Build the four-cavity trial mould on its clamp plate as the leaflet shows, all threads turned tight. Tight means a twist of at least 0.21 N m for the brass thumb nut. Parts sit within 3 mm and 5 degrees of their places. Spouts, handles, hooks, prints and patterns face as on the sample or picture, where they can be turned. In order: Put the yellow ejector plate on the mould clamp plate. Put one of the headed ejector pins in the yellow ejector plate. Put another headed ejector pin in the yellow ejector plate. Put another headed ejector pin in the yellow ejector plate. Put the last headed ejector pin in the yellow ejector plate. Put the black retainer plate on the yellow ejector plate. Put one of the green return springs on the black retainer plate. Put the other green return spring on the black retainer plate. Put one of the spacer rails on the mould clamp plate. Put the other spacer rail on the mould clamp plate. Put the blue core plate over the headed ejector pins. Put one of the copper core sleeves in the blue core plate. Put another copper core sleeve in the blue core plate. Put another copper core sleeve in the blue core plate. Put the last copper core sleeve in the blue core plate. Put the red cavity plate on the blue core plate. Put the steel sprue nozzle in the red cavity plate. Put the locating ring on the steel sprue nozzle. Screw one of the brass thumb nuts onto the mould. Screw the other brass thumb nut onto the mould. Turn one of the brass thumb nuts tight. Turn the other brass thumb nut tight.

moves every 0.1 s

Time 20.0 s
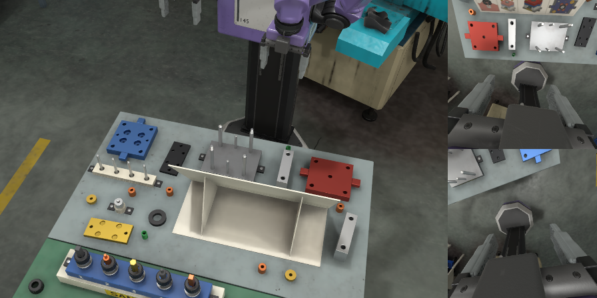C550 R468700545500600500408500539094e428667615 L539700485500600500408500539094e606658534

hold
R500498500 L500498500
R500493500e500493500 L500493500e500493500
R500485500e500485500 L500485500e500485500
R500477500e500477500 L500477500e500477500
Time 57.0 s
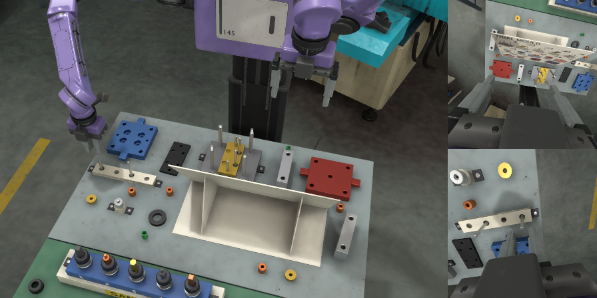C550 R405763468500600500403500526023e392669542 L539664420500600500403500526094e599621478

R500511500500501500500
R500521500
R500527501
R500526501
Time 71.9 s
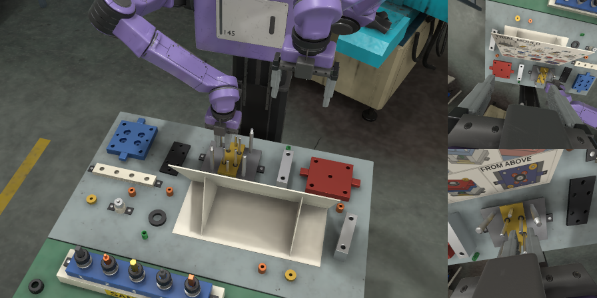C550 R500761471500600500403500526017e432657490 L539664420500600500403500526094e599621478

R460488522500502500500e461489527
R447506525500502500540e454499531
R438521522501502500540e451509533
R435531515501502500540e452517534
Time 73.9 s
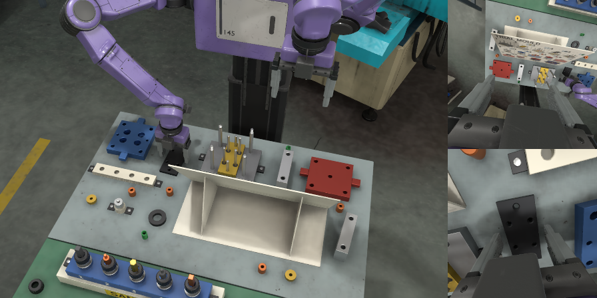C550 R461787481500600500405500530074e407672506 L539664420500600500403500526094e599621478

R500509500
hold
hold
hold
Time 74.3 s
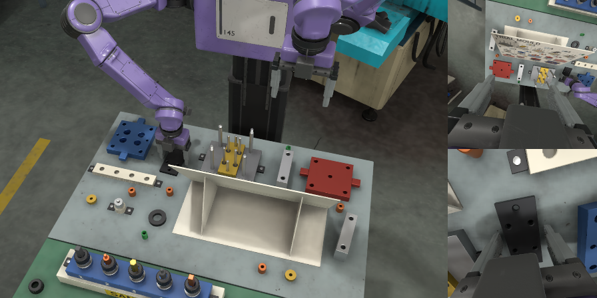C550 R461789481500600500405500530074e408674505 L539664420500600500403500526094e599621478

R500500500500500500460
R500500500500500500460
R500500500500501500460
R500500500500501500490
R500500500500500500490
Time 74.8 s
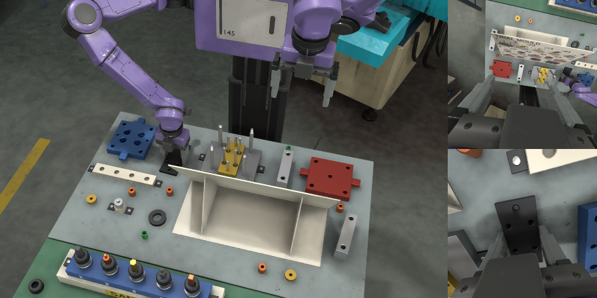C550 R461789481500600500405500531058e408674505 L539664420500600500403500526094e599621478

R500500500500500500490
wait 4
R500494500 L500505503500500500460
R501486500 L501512507501500500460
R503471500e494483509 L502525514501500500460
R508457499e495476511 L503537521502500499471
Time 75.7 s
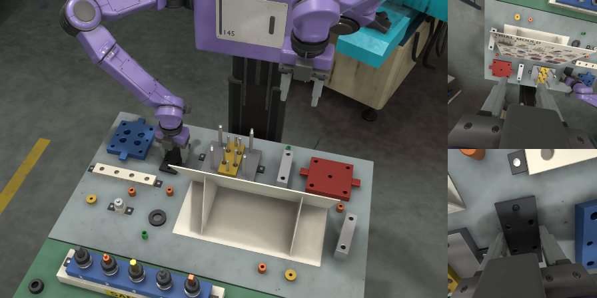C550 R461785480500600500405500531058e407671506 L539667422500600501403500526052e600622478

R518444498500499500500 L504550528503500499500
R528437496 L504559533504500499500e524511499
R539436495500498500500 L504565536504500499500e523513497
R548439494 L504567536504500500500e521514495
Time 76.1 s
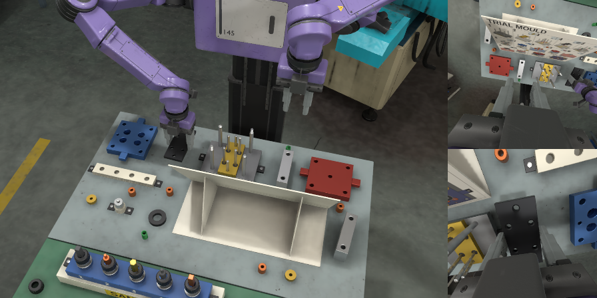C550 R468767479500600500405500530058e408661507 L540684431501600504403500526032e607624478

R556446494500498500500 L504567536504500499500e517514493
R562455494 L504567537505500499500
R568468495500498500500e551481467 L504567538505500499500
R571482495e556490464 L504567538
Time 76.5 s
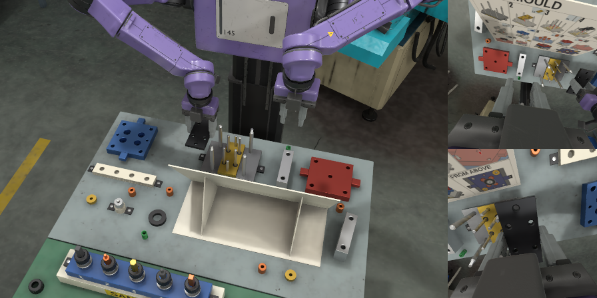C550 R484753477500600500404500529058e420651500 L541702441503600508403501526032e611629476

R565500496e555503465 L505567538504500500500
R554514497500499499500 L505567538504500500500
R536522498500499499500 L504566538504500500500e495516481
R519522499 L503566537504500499500e490517478
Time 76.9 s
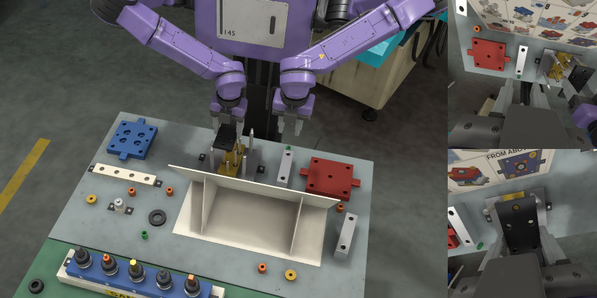C550 R505754476499600500404499527058e436652490 L543727454503599513403500526032e612633471

R507516500 L502567537504500499500e484520475
L502567536504500499500e479522472
L504567538504500499500e475523472
L507564540503500500500e473523474
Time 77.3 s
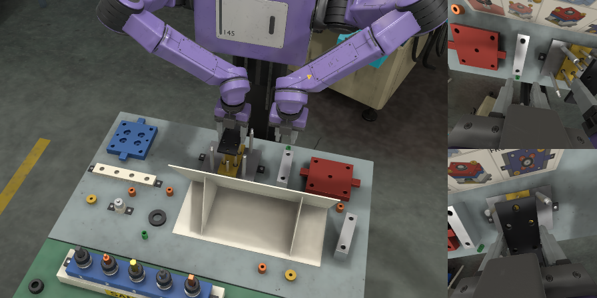C550 R506758476500600500404500527058e439655488 L544745464505599516403501526032e605640463

L512559545e472520478
L516553549500500501500e471517481
L519545549498500501500e471516484
L518539545e473518485
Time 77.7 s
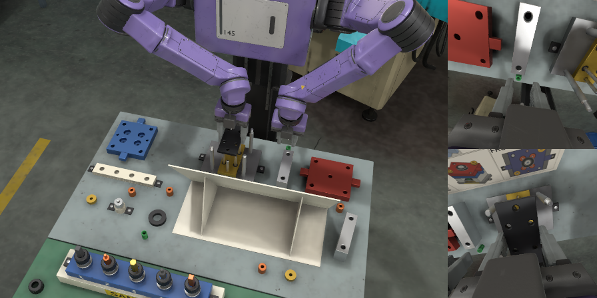C550 R506758476500600500404500527058e439655488 L549766479505598518403501526032e596646456

L514530533
L508523520
L504514509
hold
